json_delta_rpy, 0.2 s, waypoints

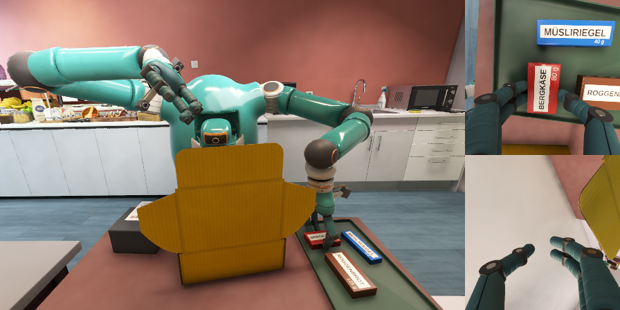R 541 -96 1191, 89 27 -35, -44 62 -65, 24, tips 0 -21 145, 12 20 147, -12 20 147. L 467 232 826, 0 10 -100, 100 -1 0, 45, tips 0 32 146, 12 -30 147, -12 -30 147. Base. Camera 889 -68 1212, -94 15 -31, 17 99 -3

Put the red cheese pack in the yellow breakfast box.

{"right": {"position": {"x": 0.1, "y": 0.1, "z": -0.2}, "rotation": {"roll": -0.1, "pitch": -0.5, "yaw": 0.5}, "thumb": {"thumb_x": 0.0, "thumb_y": 0.6, "thumb_z": 0.3}, "index": {"index_x": 0.0, "index_y": 0.2, "index_z": 0.4}, "middle": {"middle_x": 0.0, "middle_y": 0.2, "middle_z": 0.4}}, "left": {"position": {"x": 0.0, "y": 0.0, "z": 2.0}, "rotation": {"roll": 0.0, "pitch": 0.0, "yaw": -0.5}, "grip": 0.23, "thumb": {"thumb_x": 0.0, "thumb_y": -10.0, "thumb_z": -3.0}, "index": {"index_x": 0.0, "index_y": 7.0, "index_z": -2.0}, "middle": {"middle_x": 0.0, "middle_y": 7.0, "middle_z": -2.0}}, "base": {"forward": -0.1, "left": -0.1, "turn_left": 0.0}}
